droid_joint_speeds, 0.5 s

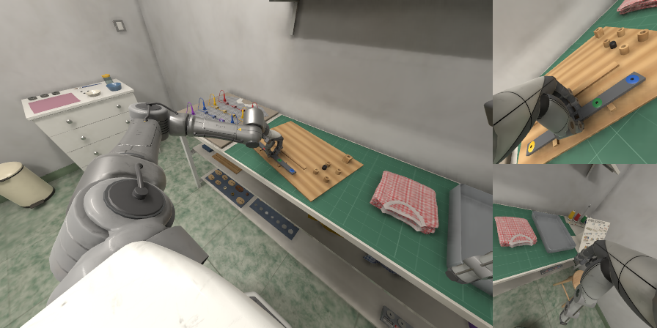R joints 134 60 -93 133 -68 102 -32, 350 -161 322, 0 0 -100, 54 -84 0, 104, tips 9 -10 133, 25 112 135, 7 113 135, -11 113 131. L joints 50 72 -64 110 52 -47 43, 668 329 27, 0 0 -100, -95 31 0, 19, tips 15 -32 134, 25 -67 135, 7 -67 136, -11 -43 68. Torso joints 644. Base. Camera 119 53 546, 56 45 -70, 62 -78 0

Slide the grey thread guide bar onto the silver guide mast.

[0.00, 0.00, 0.00, 0.00, 0.00, 0.00, 0.00, 0.00, 0.000, 0.000, 0.000, 0.000, 0.000, 0.000, 0.000, 0.000, 0.000, 0.000, 0.000, 0.000, 0.12, -0.01, 0.04, 0.06, 0.07, -0.16, 0.07, 0.96, 0.000, 0.000, 0.000, -0.001, 0.003, 0.000, 0.001, 0.003, -0.002, 0.000, -0.002, -0.011, 0.000, 0.000, 0.000, 0.000]
